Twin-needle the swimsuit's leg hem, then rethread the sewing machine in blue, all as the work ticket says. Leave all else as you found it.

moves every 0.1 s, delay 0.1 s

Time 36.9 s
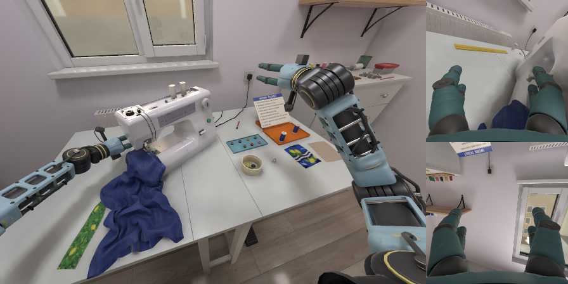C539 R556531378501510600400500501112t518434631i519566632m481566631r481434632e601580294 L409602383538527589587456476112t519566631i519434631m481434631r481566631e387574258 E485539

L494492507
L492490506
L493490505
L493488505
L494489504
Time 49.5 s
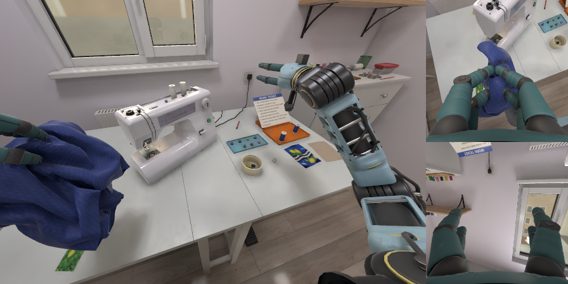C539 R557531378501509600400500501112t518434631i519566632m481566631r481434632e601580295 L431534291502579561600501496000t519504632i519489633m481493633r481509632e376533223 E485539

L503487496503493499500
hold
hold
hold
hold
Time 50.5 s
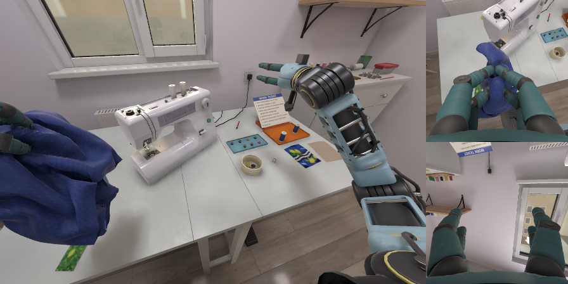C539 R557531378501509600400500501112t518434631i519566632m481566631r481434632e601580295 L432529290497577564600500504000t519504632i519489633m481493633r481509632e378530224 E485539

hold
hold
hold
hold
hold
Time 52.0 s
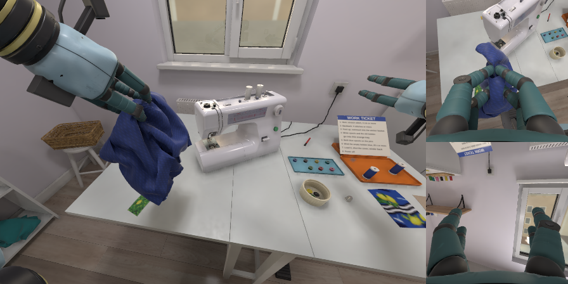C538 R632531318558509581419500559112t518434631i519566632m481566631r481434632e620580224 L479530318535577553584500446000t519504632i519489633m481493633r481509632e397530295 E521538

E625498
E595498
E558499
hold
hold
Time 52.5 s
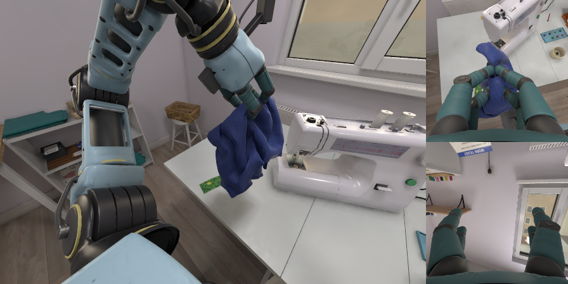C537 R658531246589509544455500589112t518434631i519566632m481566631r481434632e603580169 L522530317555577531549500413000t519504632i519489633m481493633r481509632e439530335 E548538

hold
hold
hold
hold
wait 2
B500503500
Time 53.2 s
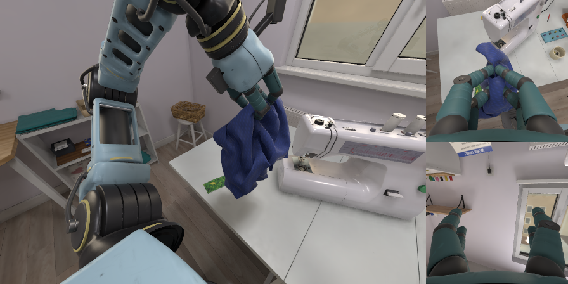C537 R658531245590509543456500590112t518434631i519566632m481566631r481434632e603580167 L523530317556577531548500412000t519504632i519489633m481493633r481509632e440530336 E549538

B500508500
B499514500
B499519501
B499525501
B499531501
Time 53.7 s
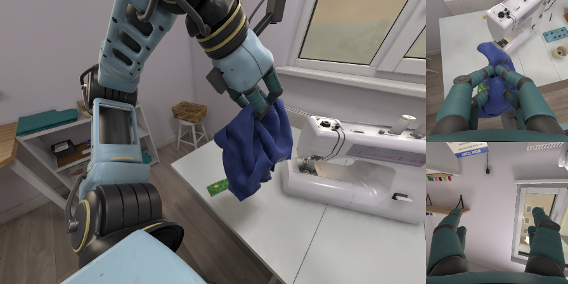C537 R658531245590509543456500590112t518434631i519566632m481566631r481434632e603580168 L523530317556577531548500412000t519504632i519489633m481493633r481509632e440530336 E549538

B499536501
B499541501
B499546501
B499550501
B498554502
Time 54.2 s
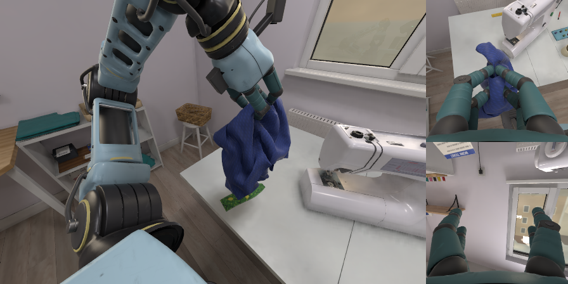C537 R658531245590509543456500590112t518434631i519566632m481566631r481434632e602580168 L523530317556577531548500412000t519504632i519489633m481493633r481509632e440530336 E549538

B498559502
L498500500 B498563501
B498566501
B498569502
B498571502
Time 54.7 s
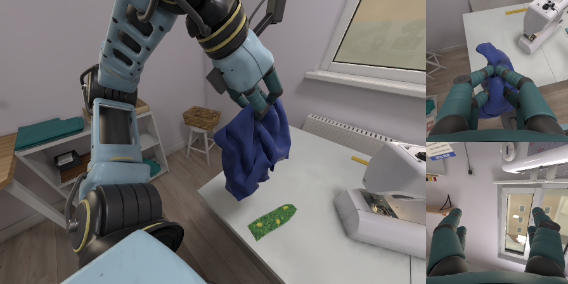C537 R658531245590509543456500590112t518434631i519566632m481566631r481434632e605580165 L523530317556577531548500412000t519504632i519489633m481493633r481509632e443530333 E549538

B498574502
B498575502
B498577502
B497578502
B497579502
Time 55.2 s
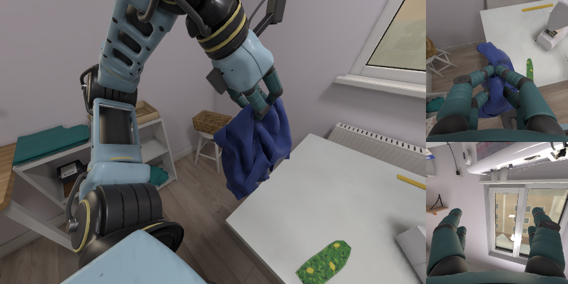C537 R658531245590509543456500590112t518434631i519566632m481566631r481434632e602580167 L523530317556577531548500412000t519504632i519489633m481493633r481509632e440530336 E549538

B497578502
B498578502
B498577502
B498576502
B498574502
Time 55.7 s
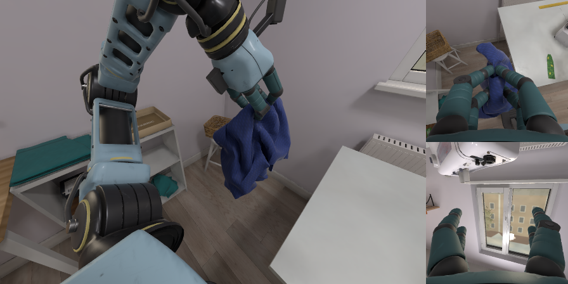C537 R658531245590509543456501590112t518434631i519566632m481566631r481434632e603580167 L523530317556577531548500412000t519504632i519489633m481493633r481509632e440530335 E549538

B498572502
B498570502
B497567502
B498564502
B498560502
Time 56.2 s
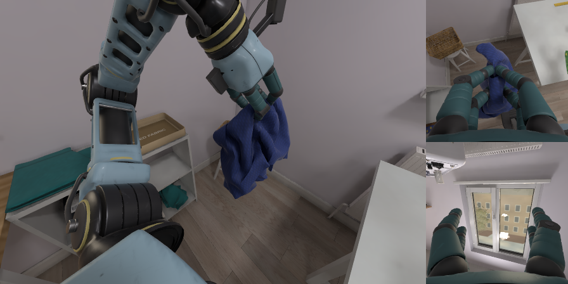C537 R658531244590509543456501590112t518434631i519566632m481566631r481434632e603580167 L523530317556577531548500412000t519504632i519489633m481493633r481509632e440530335 E549538

B498556501
B498551501
B499547501
B499543501
B499538501
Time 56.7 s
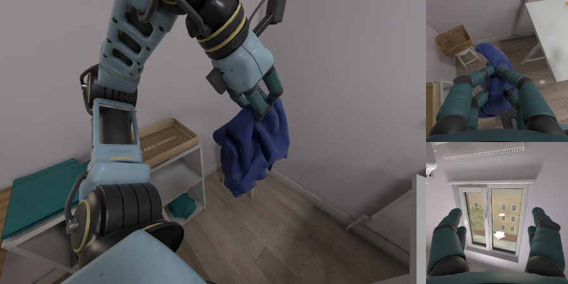C537 R658531244590509543456501590112t518434631i519566632m481566631r481434632e604580166 L523530317556577531548500412000t519504632i519489633m481493633r481509632e442530334 E549538

B499532501
B499526501
B499521501
B500516501
B500510500
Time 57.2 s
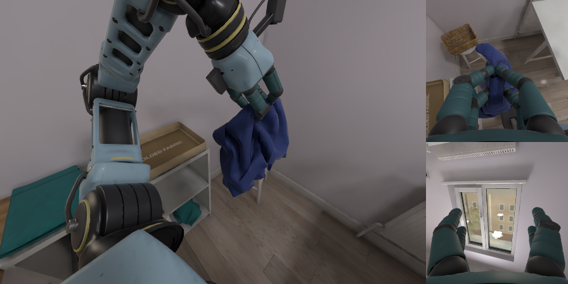C537 R658531244590509543456501590112t518434631i519566632m481566631r481434632e604580167 L523530317556577531548500412000t519504632i519489633m481493633r481509632e441530335 E549538

hold
B503500501
B510499503
B518499505
B526499507
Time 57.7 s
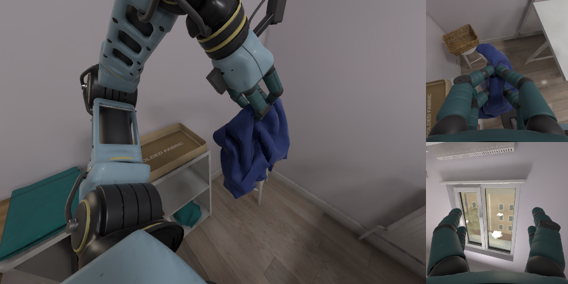C537 R658531245590509543456500590112t518434631i519566632m481566631r481434632e603580169 L523530317556577531548500412000t519504632i519489633m481493633r481509632e441530337 E549538

B534499510
B540499512
B546499513
B551499515
B556499516
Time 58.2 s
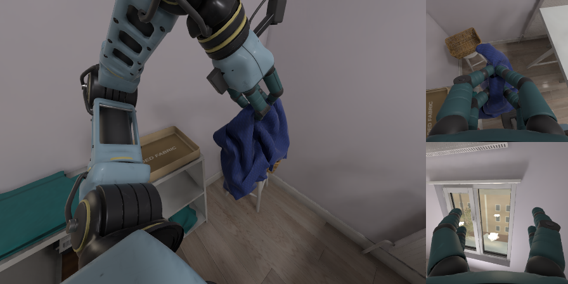C537 R658531245590509543456500590112t518434631i519566632m481566631r481434632e603580168 L523530317556577531548500412000t519504632i519489633m481493633r481509632e441530336 E549538

B560498518
B563498518
B565498519
B567499519
B568499520
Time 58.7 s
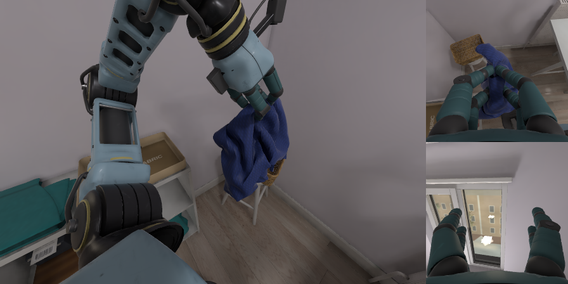C537 R658531245590509543456500590112t518434631i519566632m481566631r481434632e603580168 L523530317556577531548500412000t519504632i519489633m481493633r481509632e440530336 E549538

B567499520
B566498520
B564498519
B561498517
B557499516
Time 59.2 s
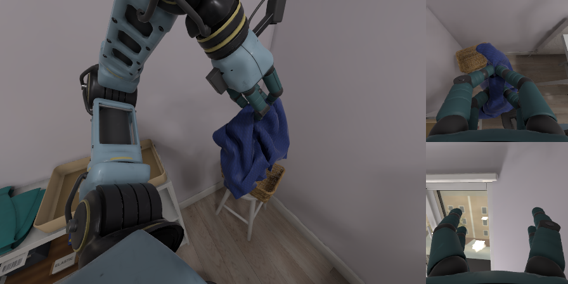C537 R658531244590510543456500590112t518434631i519566632m481566631r481434632e602580167 L523530317556577531548500412000t519503632i519489633m481493633r481509632e440530335 E549538

B552499515
B547499514
B540498512
B534498510
B527499508
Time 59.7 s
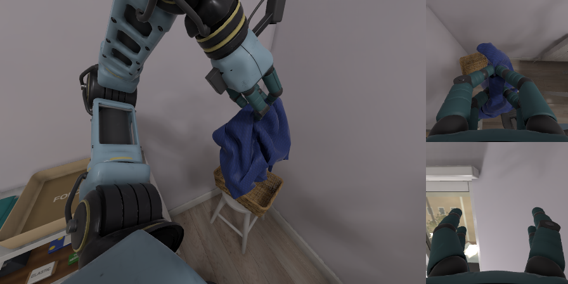C537 R658531244590510543456500590112t518434631i519566632m481566631r481434632e602580167 L523530316556577531548500412000t519503632i519489633m481493633r481508632e440530335 E549538

B520500506
B512500504
hold
hold
hold
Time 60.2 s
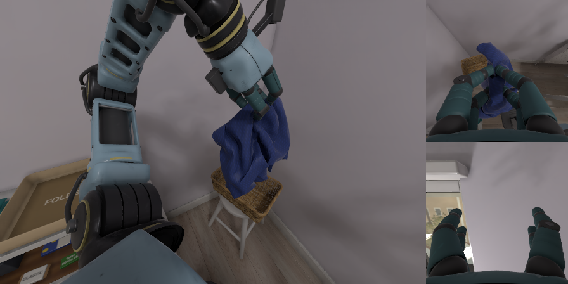C537 R658531244590509543456500590112t518434631i519566632m481566631r481434632e602580167 L523530316556577531548500412000t519503632i519489633m481493633r481508632e440530335 E549538

hold
hold
hold
hold
hold
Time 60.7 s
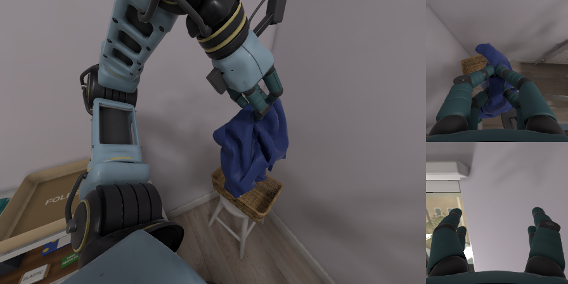C537 R658531245590509543456500590112t518434631i519566632m481566631r481434632e603580167 L523530317556577531548500412000t519503632i519489633m481493633r481508632e440530335 E549538

hold
hold
hold
hold
hold
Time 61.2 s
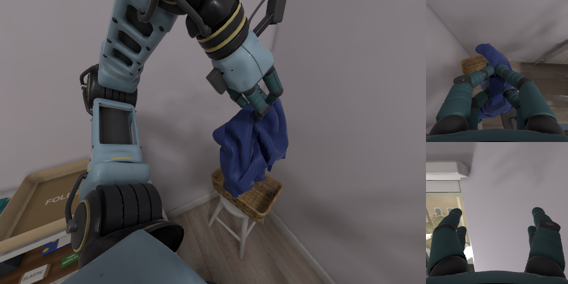C537 R658531245590509543456500590112t518434631i519566632m481566631r481434632e603580167 L523530317556577531548500412000t519503632i519489633m481493633r481508632e440530335 E549538

hold
hold
hold
hold
hold
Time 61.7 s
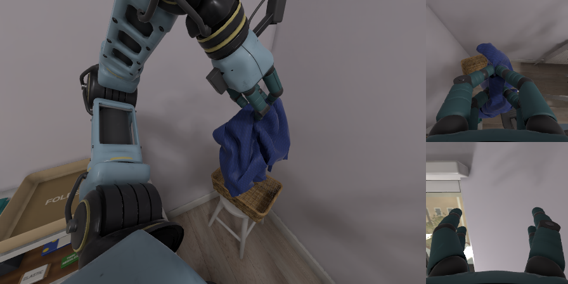C537 R658531245590509543456500590112t518434631i519566632m481566631r481434632e603580167 L523530317556577531548500412000t519503632i519489633m481493633r481508632e440530336 E549538

hold
hold
hold
hold
hold
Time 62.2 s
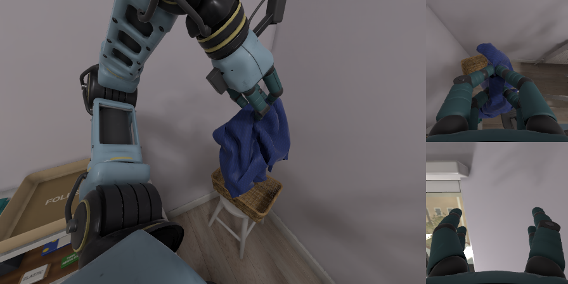C537 R658531245590509543456500590112t518434631i519566632m481566631r481434632e603580167 L523530317556577531548500412000t519503632i519489633m481493633r481508632e440530336 E549538

hold
hold
hold
hold
hold
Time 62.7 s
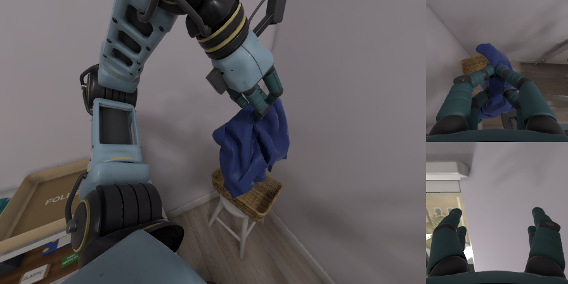C537 R658531245590509543456500590112t518434631i519566632m481566631r481434632e603580167 L523530317556577531548500412000t519503632i519489633m481493633r481508632e440530336 E549538

hold
hold
hold
hold
hold
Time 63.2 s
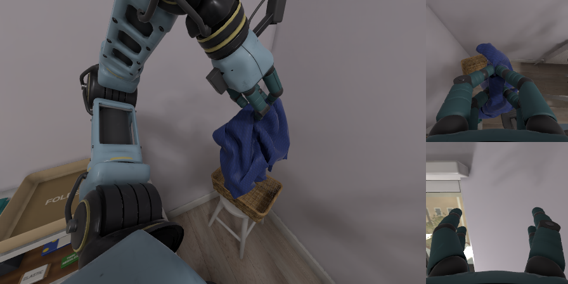C537 R658531245590509543456500590112t518434631i519566632m481566631r481434632e603580167 L523530317556577531548500412000t519503632i519489633m481493633r481508632e440530336 E549538

hold
hold
hold
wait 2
L503509510500499500500
L508519522499498501500
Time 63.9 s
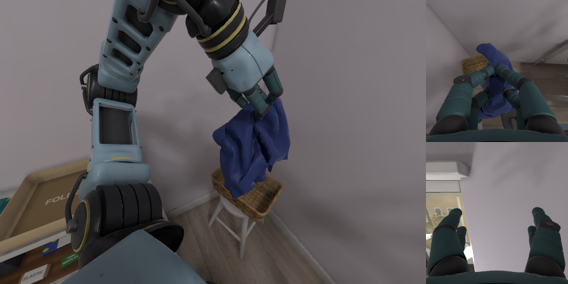C537 R658531245590509543456500590112t518434631i519566632m481566631r481434632e603580168 L523530317556577531548500413000t519503632i519489633m481493633r481508632e440530336 E549538

L514532537499497502500
L518540547498496502500
L520546552498496503500
L521548555499496503500
L521548555499496503500
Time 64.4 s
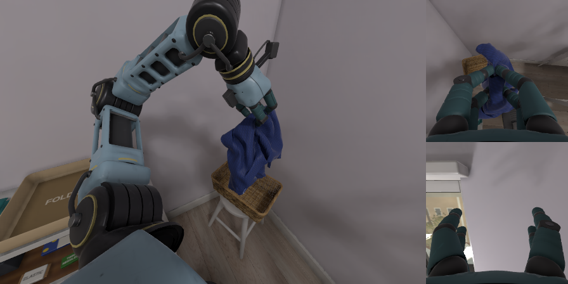C537 R658531244590509543456500590112t518434631i519566632m481566631r481434632e603580167 L531547336551580531552499415000t519503632i519489633m481493633r481508632e439539339 E549538

L521548555499496502500
L521548555499495502500e506511505
L521548555499495502500
L521548555499495502500
L521548555499496503500
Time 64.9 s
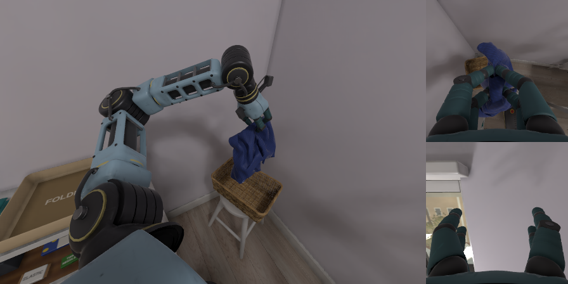C537 R658531244590509543456500590112t518434631i519566632m481566631r481434632e603580167 L541567359546583531558499418000t519503632i519489633m481493633r481508632e442544341 E549538

L520548552499496502500
L518548547500496502500
L512545534500497501500
L507541521
L503536509
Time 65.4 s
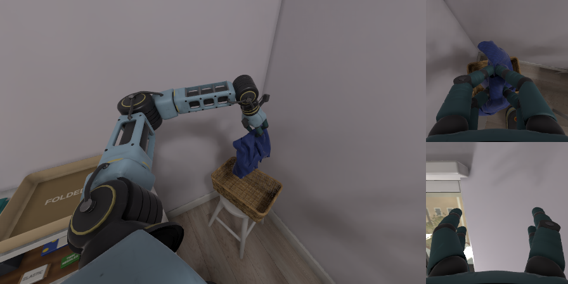C537 R658531244590510543456500590112t518434631i519566632m481566631r481434632e603580167 L547586376542585532561499421000t519503632i519489633m481493633r481508632e449548343 E549538

L501534503
L500535500e501506501
L499540499
L499547499
L499553499
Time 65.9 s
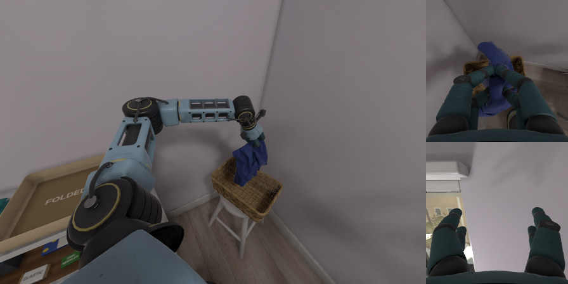C537 R658531244590509543456500590112t518434631i519566632m481566631r481434632e603580167 L548603377542585532561500421000t519503632i519489633m481493633r481508632e450552344 E549538

L499556499
L499557499
L499558499
L499558499
L499558499e514514502
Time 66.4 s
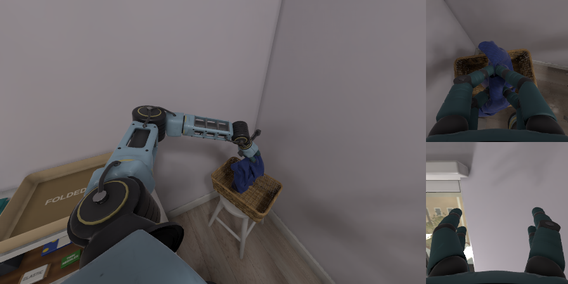C537 R658531244590509543456500590112t518434631i519566632m481566631r481434632e603580167 L548625377542585532561500421000t519503632i519489633m481493633r481508632e452557345 E549538

L499558499
L499558499
L499558499
L499558499
L499557499
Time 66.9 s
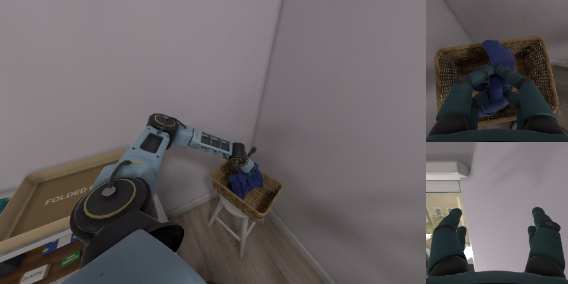C537 R658531244590509543456500590112t518434631i519566632m481566631r481434632e603580167 L548649377542585532561500421000t519503632i519489633m481493633r481508632e458564345 E549538

L499551499
L499541499
L499526499
hold
hold
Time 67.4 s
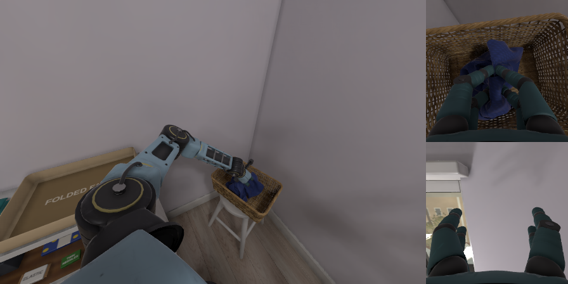C537 R658531244590509543456500590112t518434631i519566632m481566631r481434632e602580167 L548668377542585532561500421000t519503632i519489633m481493633r481508632e466574344 E549538

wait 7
Li500551445m500550443r500451446
Lt500470476i500545460m500544459r500457461
Lt500496493i500518487m500517486r500484488
Lt500524499i500485498m500481498r500518499
Lt500529500i500476499m500473499r500525500
Lt500529501i500472501m500470500r500529501
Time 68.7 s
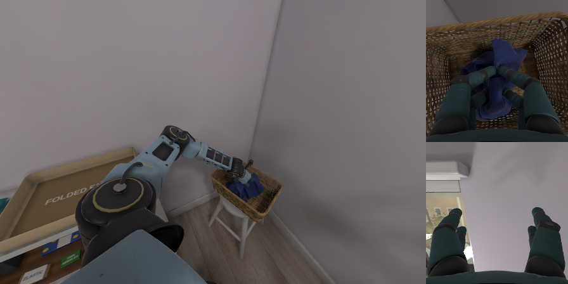C537 R658531244590509543456500590112t518434631i519566632m481566631r481434632e603580167 L548668377542585532561500421013t519515630i519487630m481487630r481514630e466575344 E549538

Lt500512500i500485501m500484500r500516500
Li500495500m500495500r500505500
L500499499t500499500m500501500
L500492499t500499500
L500482499r500499500
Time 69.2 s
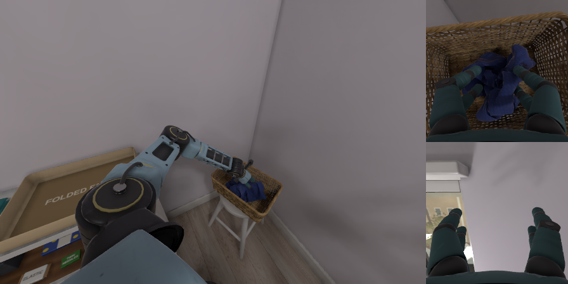C537 R658531244590509543456500590112t518434631i519566632m481566631r481434632e603580167 L548668377542585532561500421051t519534631i519467631m481466631r481534631e466574344 E549538

L499470500e492483504
L499461500
L499455500
L500452499
L499448497
